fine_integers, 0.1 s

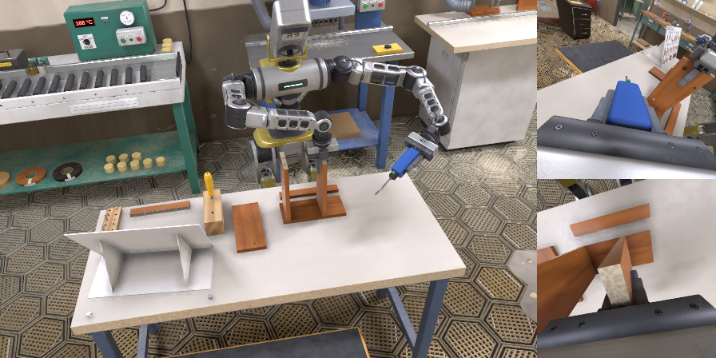R 391 24 199, 0 0 -100, 11 99 0, 16. L 505 291 238, 36 -84 -41, -89 -44 12, 42. Base. Camera 1636 -408 1194, -78 14 -62, 23 97 -7
39133,2399,19924,-1665,-31329,-3,1580,50500,29142,23840,19115,-10796,11337,4181,0,0,0

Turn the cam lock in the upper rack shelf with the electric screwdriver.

40480,-226,19824,-1665,-31320,271,0,51749,30080,29611,21019,-9552,11890,3174,2,-9,-2
